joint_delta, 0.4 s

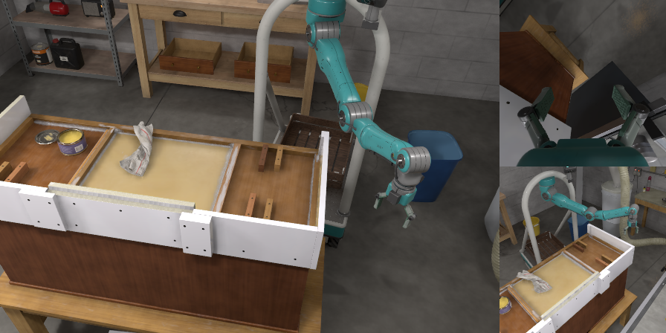R joints -29 67 46 -2 -112 58, 1012 390 1005, 3 -3 -100, 50 87 -1, 96. Camera 2028 219 2016, -72 -22 -66, -31 95 2

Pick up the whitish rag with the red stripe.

R552571453509502602500
